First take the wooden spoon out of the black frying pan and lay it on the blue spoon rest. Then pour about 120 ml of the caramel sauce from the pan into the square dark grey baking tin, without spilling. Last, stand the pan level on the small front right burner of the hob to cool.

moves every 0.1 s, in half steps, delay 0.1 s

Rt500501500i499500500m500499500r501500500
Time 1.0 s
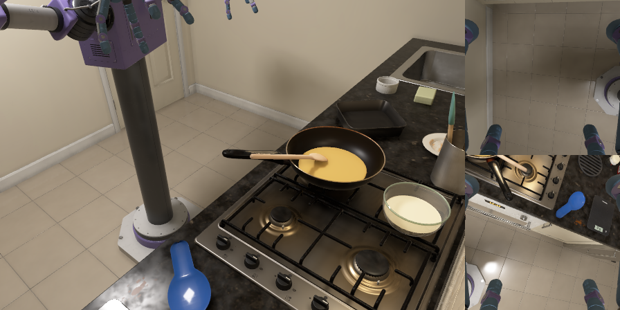C536 R447566468540580455416513448195t500390679i609500679m500609679r391500679 L518600675541591501512496401195t500610679i610500679m500390679r390500679

R505500496t500512500i488500500m500488500r512500500
R513500487504498498500
R530502474508496495500t500511500i489500500m500489500r511500500
R546508458514494492500t500506499i490500499m500490499r510500499
R561514446518494490500t500505500i489500500m500489500r511500500
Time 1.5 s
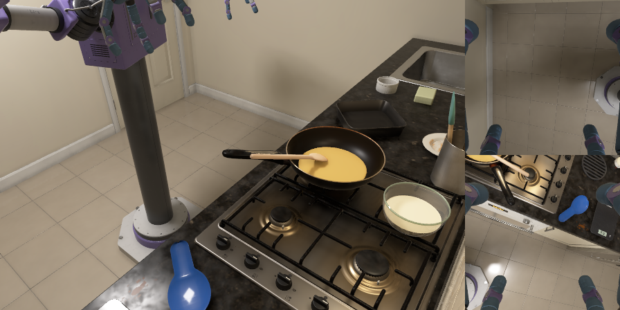C536 R450567465542580458417516447175t500402679i597500679m500597679r403500679 L518600675541591501512496401195t500610679i610500679m500390679r390500679

R575522438522490487500t500505500i489500500m500489500r511500500
R580530434523488486500t500506500i488500500m500488500r512500500
R582536437523488481500t500508500i489500500m500489500r511500500
R581544444525488478500t500508500i489500500m500489500r511500500
R580552448524486475500t500509500i488500500m500488500r512500500
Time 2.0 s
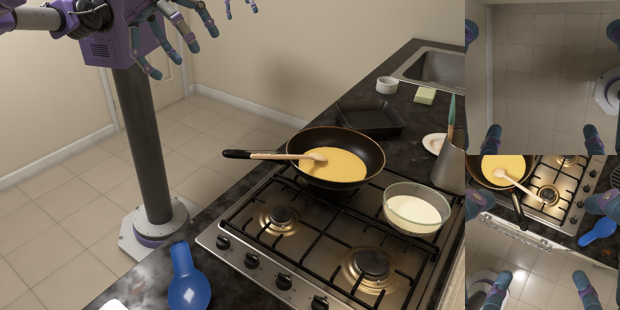C536 R472575449556581481426538445147t500413679i579500679m500579679r421500679 L518600675541591501512496401195t500610679i610500679m500390679r390500679

R579554459523486474500t500509500i488500500m500488500r512500500
R575556468521486473500t500509500i488500500m500488500r512500500
R569552479520486470500t500509500i488500500m500488500r512500500
R564550487520488467500t500509500i488500500m500488500r512500500
R559546496518490466500t500511500i488500500m500488500r512500500
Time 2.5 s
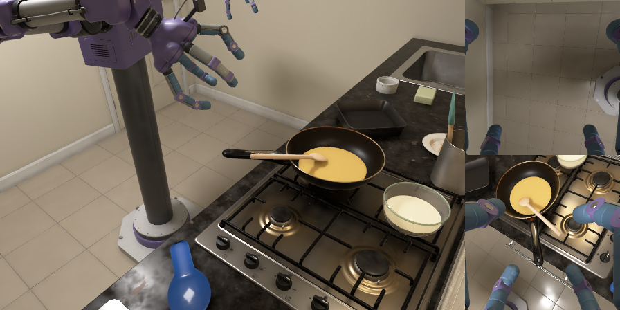C536 R491589441574567506445565448116t500427679i562500679m500562679r438500679 L518600675541591501512496401195t500610679i610500679m500390679r390500679

R553542504515492467500t500512500i488500500m500488500r512500500
R547536507512496468500t500512500i487500500m500487500r513500500
R540530510512500468500t500512500i487500500m500487500r513500500
R537526513512502468500t500512500i487500500m500487500r513500500
R536522515512504468500t500512500i487500500m500487500r513500500
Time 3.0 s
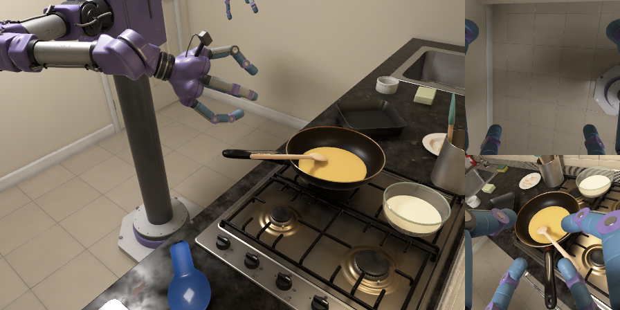C536 R503597443588544517467583455084t500443679i546500679m500546679r454500679 L518600675541591501512496401195t500610679i610500679m500390679r390500679

R532518517512506468500t500512500i488500500m500488500r511500500
R523512516509508473500t500512500i494500500m500494500r506500500
R515512509507510481500t500513500i496500500m500496500r504500500
R512510507507512485500t500506500i497500499m500497499r502500499
R509508508507512485500t500508496i485500493m500485493r515500493
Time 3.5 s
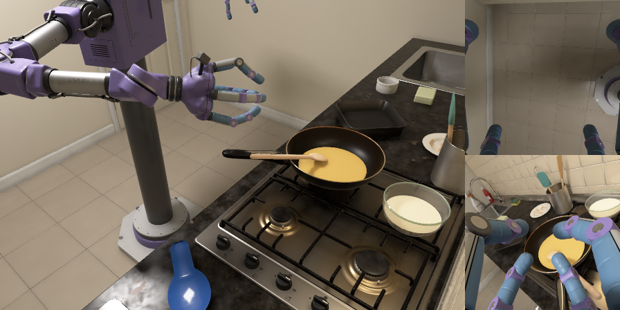C536 R511601447597518513487593466049t500464679i532500679m500532679r468500679 L518600675541591501512496401195t500610679i610500679m500390679r390500679

R508506510507514485500t500503499i498500499m500498499r503500499
R508508510508516486500t500510496i487500494m500487494r514500494
R506510509511518490500t500516493i481500489m500481489r520500489
R505512510511522493500t500520490i473500484m500473484r527500484
R504514512514526497500t500495503i508500504m500508504r492500504
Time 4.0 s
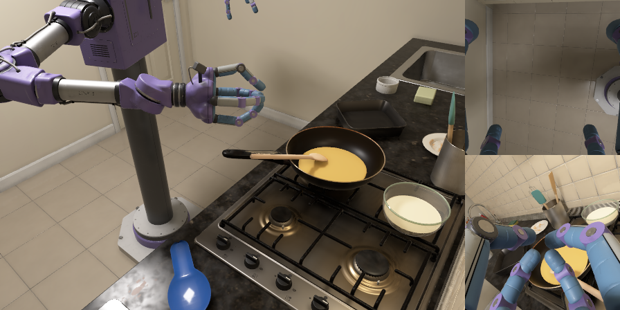C536 R513603448600507500493597475015t500479673i513500670m500513670r487500670 L518600675541591501512496401195t500610679i610500679m500390679r390500679

R507516511512522503500t500487508i521501510m500520510r479501510
R508518510512518507500i521502510r479502510
R513518510513518513500
R517524515517516522500
R518532525521512531500
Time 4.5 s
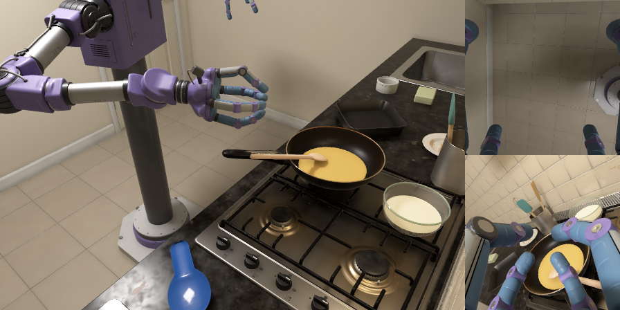C536 R514605449598508484490598484040t500469679i529500678m500529678r471500678 L518600675541591501512496401195t500610679i610500679m500390679r390500679

R521538531525506541500
R522534530525498543500
R519526519523494540500
R513520501520494536500
R512518488519494535500
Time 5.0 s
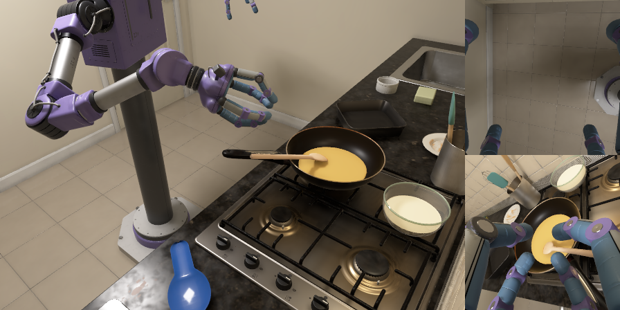C536 R518613452591539484461592502042t500469679i531500678m500530679r470500679 L518600675541591501512496401195t500610679i610500679m500390679r390500679

R512518484517494534500
R509520482517494534500
R507522481516494535500
R506522483516494535500
R505522484514494534500
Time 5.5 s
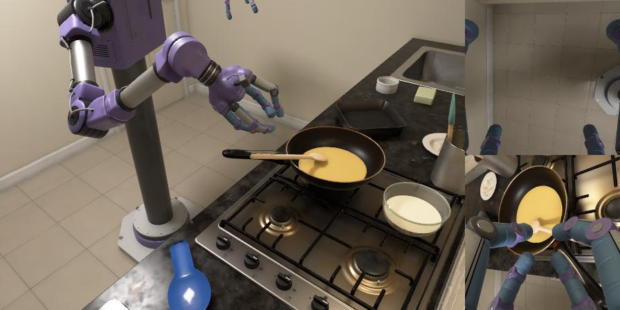C536 R520620449573568500432572513042t500469679i531500678m500530679r470500679 L517600675541591501512496401195t500610679i610500679m500390679r390500679

R500522484513494536500
R499522486511494537500
R500518488508496533500
R498514492505498526500
R497510493502498520500
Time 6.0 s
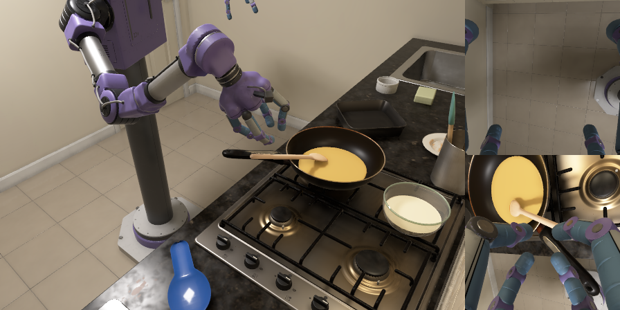C536 R520625446549586512413548515042t500469679i531500679m500530679r470500679 L518600675541591501512496401195t500610679i610500679m500390679r390500679

R498506496500498512500
hold
R498502499501500503500
hold
hold
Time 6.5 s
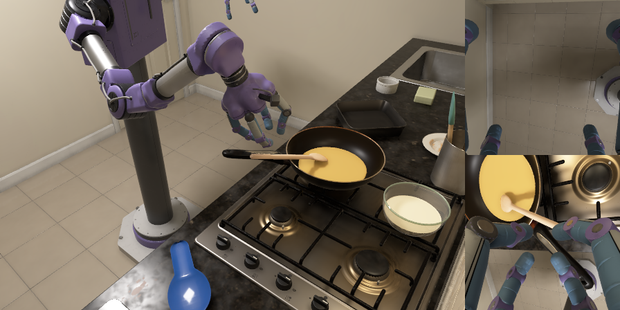C536 R519627446542590513410540514042t500469679i531500678m500530679r470500679 L518600675541591501512496401195t500610679i610500679m500390679r390500679

R501510498
R500522496
R501542494
R501554491
R502556492
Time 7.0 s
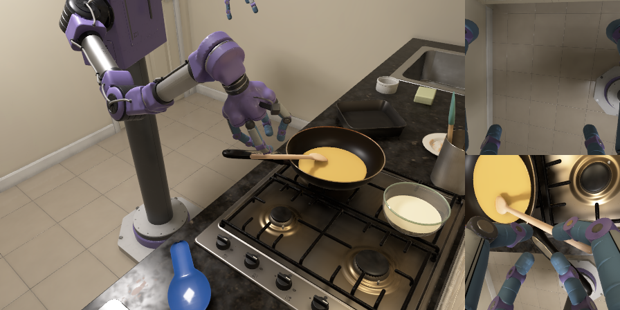C536 R520633445542590513410540515042t500469679i531500679m500530679r470500679 L518600675541591501512496401195t500610679i610500679m500390679r390500679

R504550493
R503538495
R502526497
R501514498
R500504500
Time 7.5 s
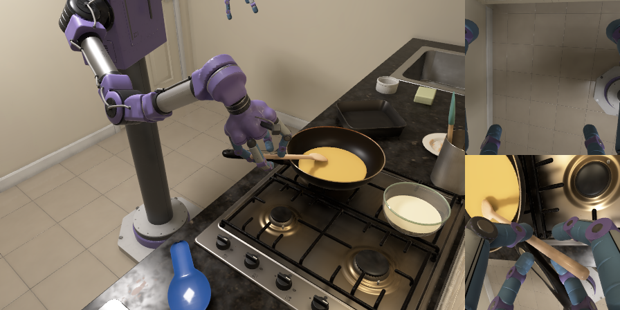C536 R520643443542590513410540515042t500469679i531500678m500530679r470500679 L518600675541591501512496401195t500610679i610500679m500390679r390500679

hold
hold
Rt500505500i496500500m500496500r504500500
hold
Rt500505500i496500500m500495500r505500500
Rt500505500i495500500m500495500r505500500
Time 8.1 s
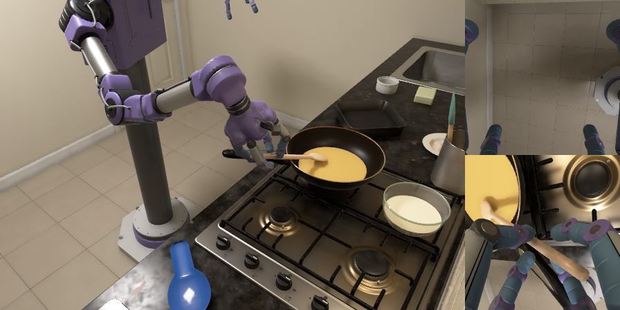C536 R520644443542590513410540515035t500473679i528500679m500527679r473500679 L518600675541591501512496401195t500610679i610500679m500390679r390500679

Rt500505500m500495500r505500500
Rt500505500i495500500m500495500r505500500
Rt500505500i495500500m500495500r505500500
Rt500505500i495500500m500495500r505500500
Rt500505500i495500500m500495500r505500500
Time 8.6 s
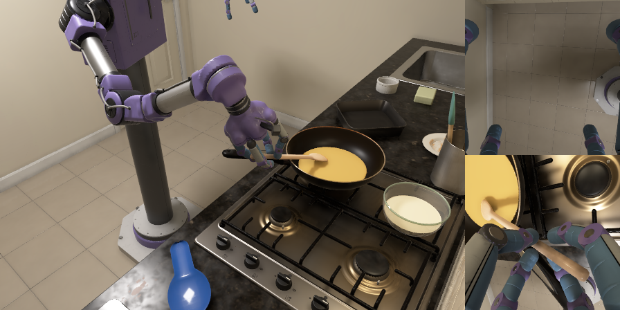C536 R520644443542590513410540515021t500480679i522500679m500521679r479500679 L518600675541591501512496401195t500610679i610500679m500390679r390500679

Rt500505500i495500500m500495500r505500500
Rt500501500i495500500m500494500r506500500
Ri495500500m500499499r501500499
Rt500503498i498500499m500496498r503500498
Rt500511494i488500492m500487492r513500492
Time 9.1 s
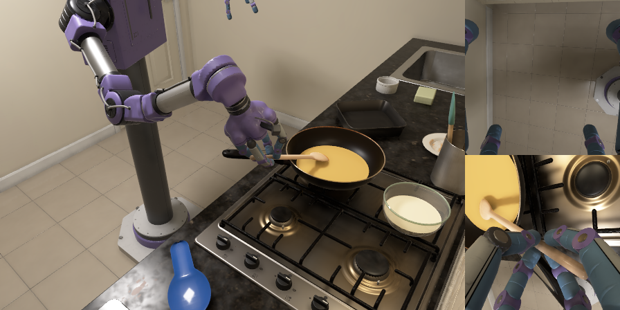C536 R520644443542590513410540515015t500483680i517500680m500518680r483500680 L518600675541591501512496401195t500610679i610500679m500390679r390500679

Rt500518490i478500485m500476485r524500485
Rt500522487i472500481m500470480r530499480
Rt500515492i481500488m500478487r522498487
Ri482500489
hold
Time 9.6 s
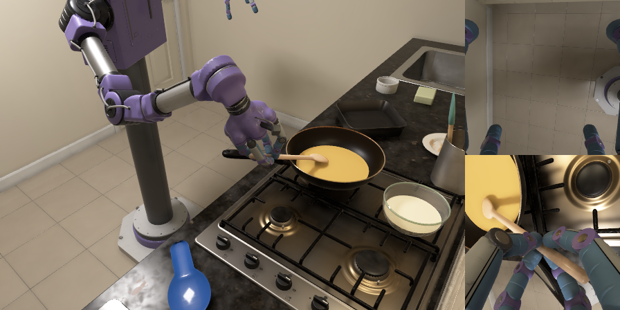C536 R520644443543589514410541515011t500486678i514500678m499516679r484502679 L518600675541591501512496401195t500610679i610500679m500390679r390500679

Rt500514492
hold
R502496501
R503490502498502499500
R505476503501504494500
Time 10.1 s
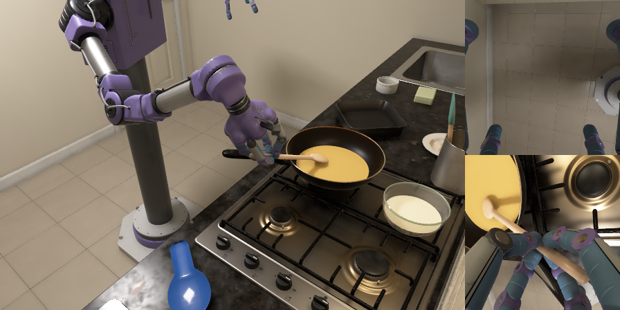C536 R521643443543589514410541515011t500486678i514500678m499516679r484502679 L518600675541591501512496401195t500610679i610500679m500390679r390500679

R508462507505508491500
R513446510507512485500i482501489r521496487
R516434512509514482500
R516428512510514480500t500515491i481504488r521496487
R517426510510514480500i482504489m501480488
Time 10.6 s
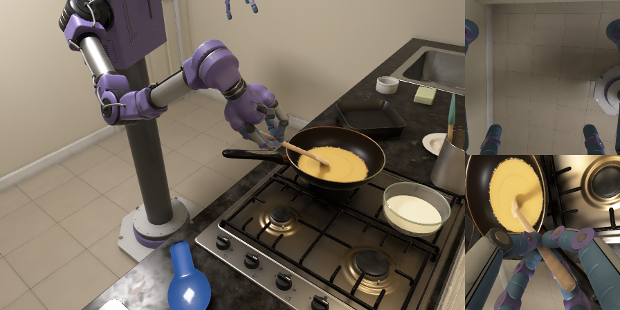C536 R524630446554583514417550526008t500486678i513498677m499514678r485501678 L518600675541591501512496401195t500610679i610500679m500390679r390500679

R518426513510516480500t500514492i484504490m502482489r519496488
R516424512510516480500
R514430511510514480500t500516491i481504489m502479487r522496487
R515440509509512482500t499517489i479504486m502476485r525495484
R512456507506510487500t499519488i476504484m502474483r527495482
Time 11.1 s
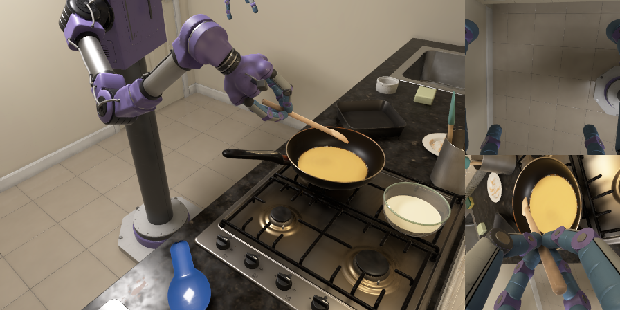C536 R529610449570571512432560541008t500487678i513499677m499514678r486501678 L518600675541591501512496401195t500610679i610500679m500390679r390500679

R509470505503506490500
R503486502503502495500t499519488
R500496500t499517490i479504487m502477486r524495485
Rt499513492i484505491m502482489r519495489
Rt499513492
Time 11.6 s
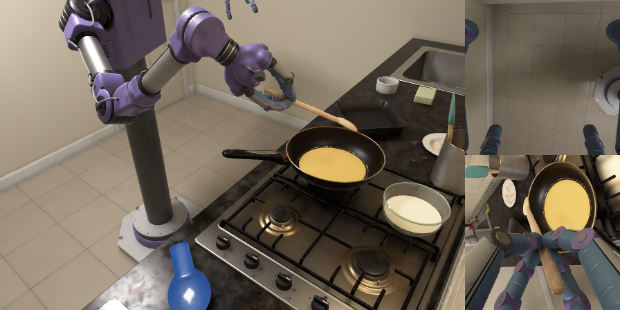C536 R530604449574567511437563545008t500487678i513499677m499514678r486501678 L518600675541591501512496401195t500610679i610500679m500390679r390500679

R500500500r519494488
R498500499500502500500t499514492
R492500493500506500500
R485502482501512503500
R475502471502518504500
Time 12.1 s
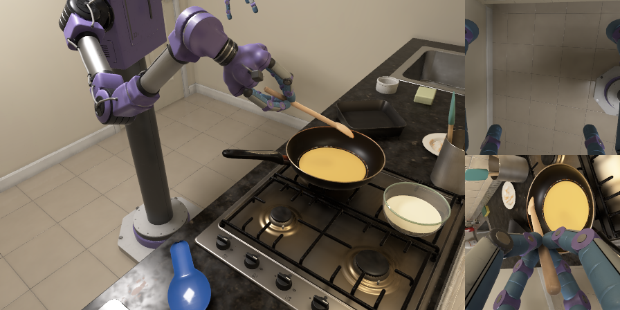C536 R530604449574567510437563547008t500487678i513500677m499514678r486499678 L518600675541591501512496401195t500610679i610500679m500390679r390500679

R467500461504526505500t499514491r518499489
R457500455506532506500
R453500453506534506500t499514491i482502488m503479487r516506490
R454500456506536506500t499516490i479501486m503476484r519506488
R455500459505536503500t499517489i477501484m503473482r522507486
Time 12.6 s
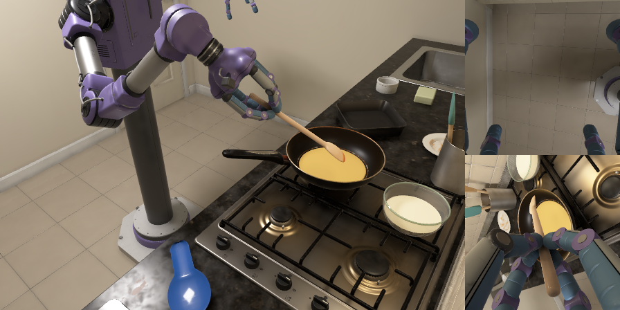C536 R519605437571570492450557565008t500488678i513501677m499515678r488495677 L518600675541591501512495401195t500610679i610500679m500390679r390500679

R456500461506536501500t499518488i476501483m503472481r523507485
R456500461507536500500t499518488r523508485
R456502464507536500500t499517489i476500484m503472482
R454504468507536500500t499517489r523509486
R454504468507536500500
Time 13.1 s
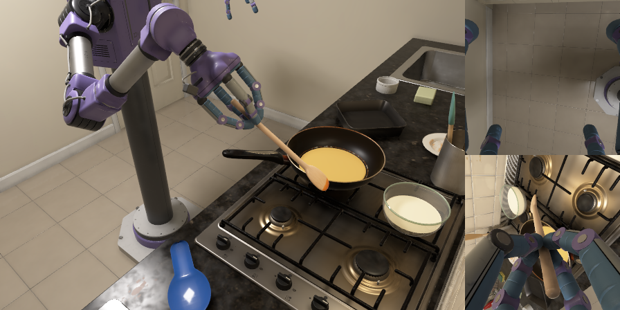C536 R508605427565572476472553580007t500488677i513501677m499515678r488495677 L518600675541591501512495401195t500610679i610500679m500390679r390500679

R453508469508536498500t499517489i476499484r523510485
R453512469508538498500
R451516468507536500500t499517489m503471481r523511485
R452520467507536500500
R449522465507536500500t499516489i475499483r522512484
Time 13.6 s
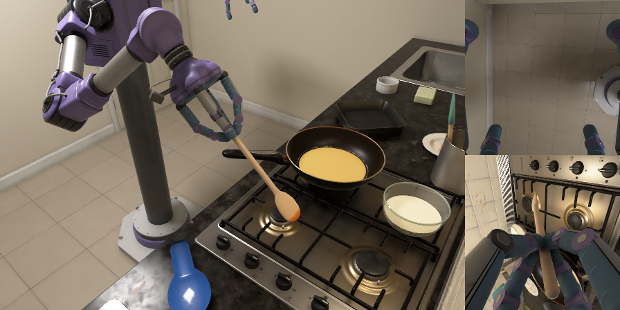C536 R494608416554574459505546589007t500489677i513500677m501516679r488496677 L518600675541591501512495401195t500610679i610500679m500390679r390500679

R446526465506536501500
R443532463507536504500
R439536461507536504500m498470480r522509485
R434540458506536506500t500514491i475504483m494470480r522506485
R431542456506536509500i477507484m489469479r522500485
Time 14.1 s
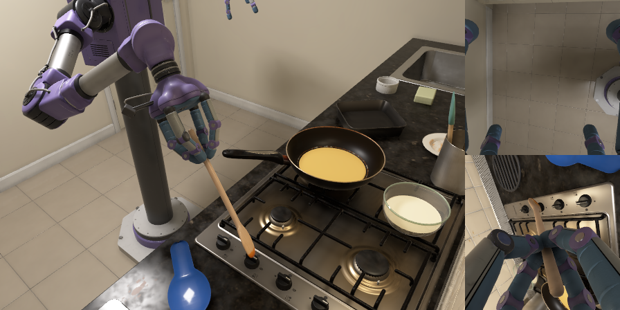C536 R478617406537577448534541585004t500491675i512495676m510515678r489506676 L518600675541591501512495401195t500610679i610500679m500390679r390500679

R434542458506532509500t500512493i477509485m486470480r522497486
R440538464505528510500i477509484m485470479r522496485
R451528473504522509500t500514491i478510485r522495485
R468520483503514507500i475504483m484470479r522496485
R483510490501508503500t500512492i480505487m483473482r518496488
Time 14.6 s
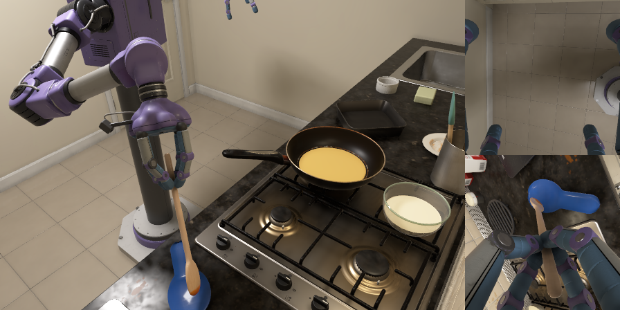C536 R463626396517582445551540576005t500491676i512496676m509515678r489505677 L518600675541591501512495401195t500610679i610500679m500390679r390500679

R493504496t501508495i485505491m482478486r514496492
Rt501509495m482478486
Rt501510494i483504490
Rt501511493m487476485r516501490
R501500498
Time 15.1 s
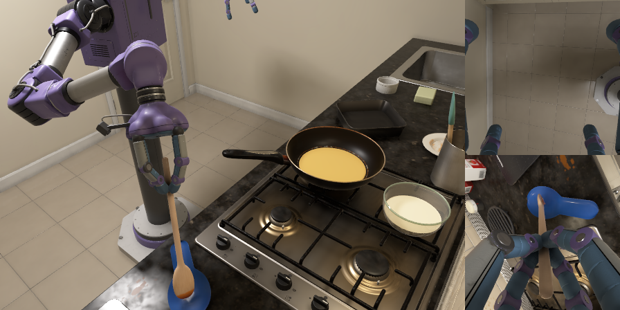C536 R461627395515582445553541575007t500490677i513497677m502516679r486500678 L518600675541591501512496401195t500610679i610500679m500390679r390500679

R504500493t501512492i482503488m490475484r518504489
R509498485t501512492i481503488r519504489
R515498479t501513492m491474483
R515498479t501513492i481503487r520504488
R510498483t501514491i479503486m491472481r521504487
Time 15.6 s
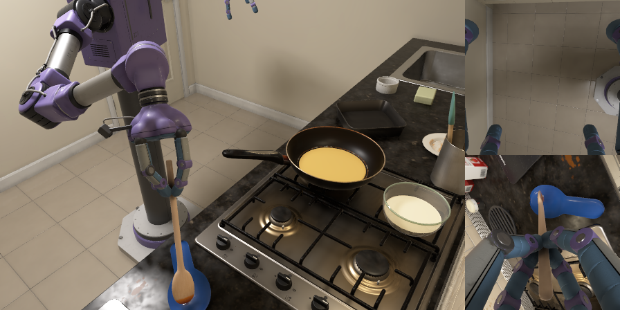C536 R463627392515582445553540575007t500490677i512497677m500516679r486500678 L518600675541591501512496401195t500610679i610500679m500390679r390500679

R506498490t501515490r522504486
Rt501515490i478502485m492471480
Rt501515490r523505486
R500500500t501516489i477502484
Rt501516489m491470480r523505485
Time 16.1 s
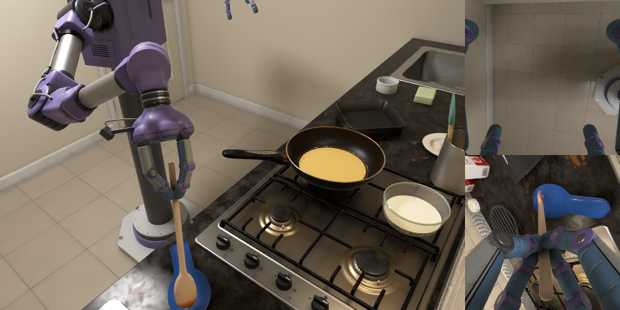C536 R464627390515582445553541575007t500490676i512498677m500516679r486500678 L518600675541591501512496401195t500610679i610500679m500390679r390500679

R499504502t501508495i488501493m496484491r512503493
R497510505t500499500i500500501m500499500r500499500
R492518514497500498500t500498500i502500500m500502500r498500500
R487530525494500499500t500497500m499503500r497500500
R485542533494500499500
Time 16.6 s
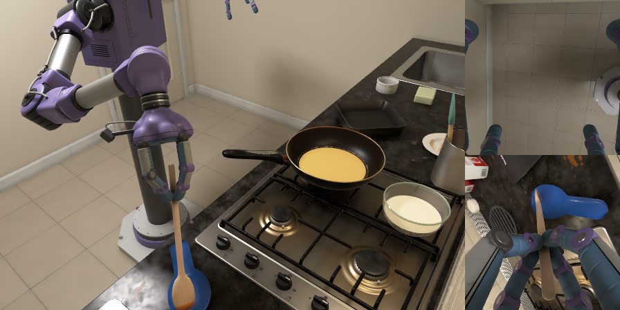C536 R464629391515581444553541574010t500488677i514497678m501518680r484499679 L518600675541591501512496401195t500610679i610500679m500390679r390500679

R484552537497500498500
R485556540
R488558539504498500500
R490558536509498501500
R490560532509500501500
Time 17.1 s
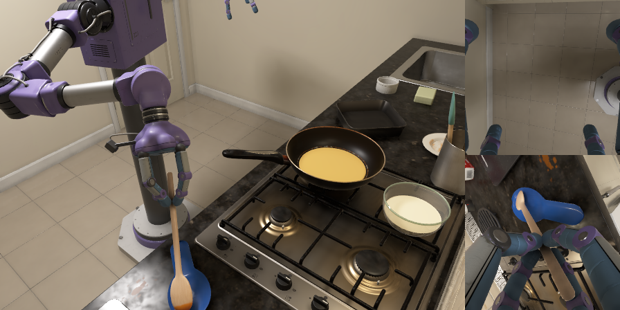C536 R460644402516580442553543573014t500487676i515497677m500520680r482500679 L518600675541591501512496401195t500610679i610500679m500390679r390500679

R492562528508500502500
R494564525510500503500
R495562520508500502500m500499499
R495558516506500501500
R497552512506500501500
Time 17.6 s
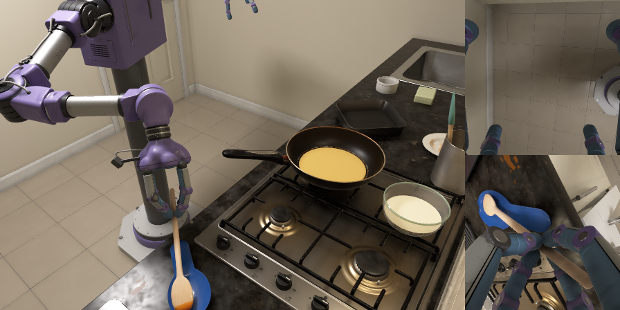C536 R457661409514584447552539576015t500487676i515497677m500521680r482500679 L518600675541591501512496401195t500610679i610500679m500390679r390500679

R498546508506500501500
R499536506504500500500m501497498
R500526504504500500500
R501516503m501496498
Rm501495498
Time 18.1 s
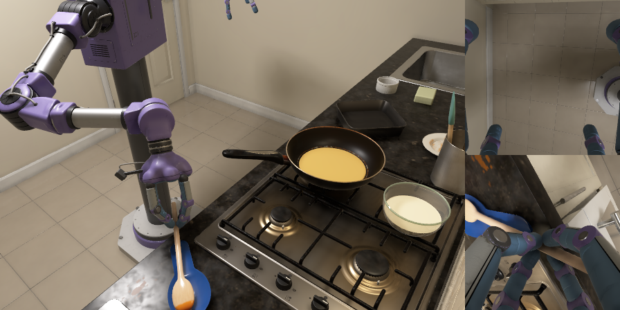C536 R457671411514586451552536577016t500486677i516497677m500522680r482500679 L518600675541591501512496401195t500610679i610500679m500390679r390500679

R499502502i498501499
Rm501494498r501500499
R500500500
Ri498501498m501494497
Rt500487501i510502499m501504497r489500500
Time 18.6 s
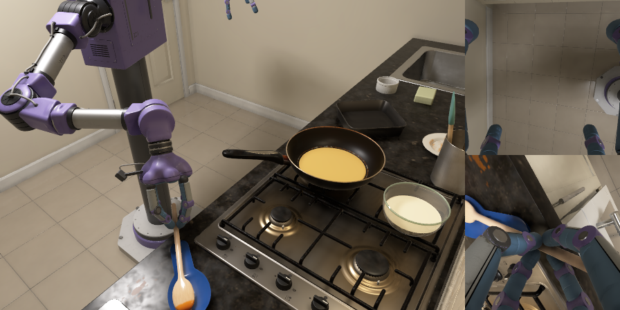C536 R457671411514586451552536577016t500486677i516497677m500522680r482500678 L518600675541591501512496401195t500610679i610500679m500390679r390500679

Rt500483502i514503500m501506497r486500500
Rt500481501i516504501m501507497
Rt500493501i509502502m500506500r495500501
Rt500500501i502500502m500503502r500500501
Rm499501502
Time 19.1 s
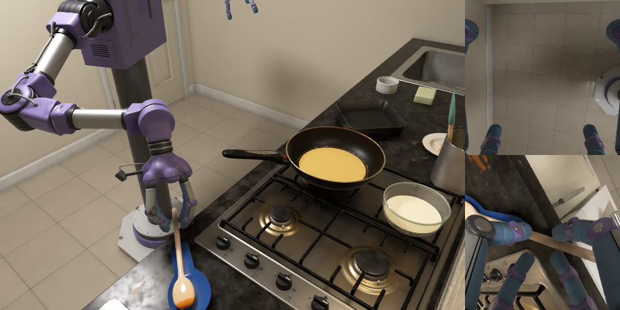C536 R457671411514586451552536578041t500468678i531501678m501528677r470500678 L518600675541591501512496401195t500610679i610500679m500390679r390500679

Rt500503500
Rt500501500
hold
R500494500
R499486502
